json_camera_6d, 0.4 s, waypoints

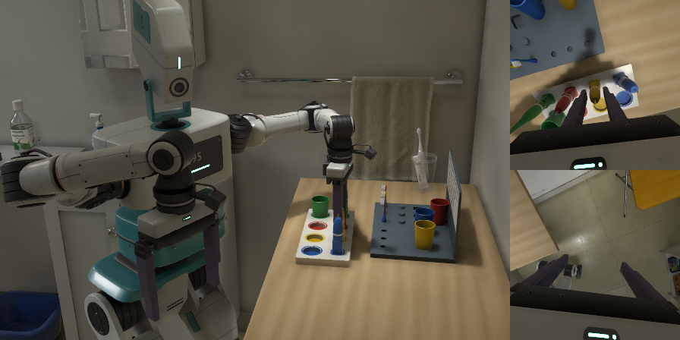R -123 215 1057, 4 94 35, -67 28 -69, 128. L 236 129 1700, 4 94 34, -34 34 -88, 40. Base. Camera 816, -4 -94 -35
{"right": {"position": [-0.123, 0.215, 1.057], "rotation": [0.743, 0.209, -0.636, -0.668, 0.283, -0.688], "gripper": 0.128}, "left": {"position": [0.236, 0.129, 1.700], "rotation": [0.940, 0.081, -0.331, -0.338, 0.335, -0.879], "gripper": 0.040}, "base": [0.000, 0.000, 0.000]}

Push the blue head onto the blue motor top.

{"right": {"position": [-0.123, 0.215, 1.056], "rotation": [0.743, 0.209, -0.636, -0.668, 0.283, -0.688], "gripper": 0.128}, "left": {"position": [0.245, 0.060, 1.684], "rotation": [0.945, 0.078, -0.318, -0.325, 0.337, -0.884], "gripper": 0.040}, "base": [0.000, 0.000, 0.000]}
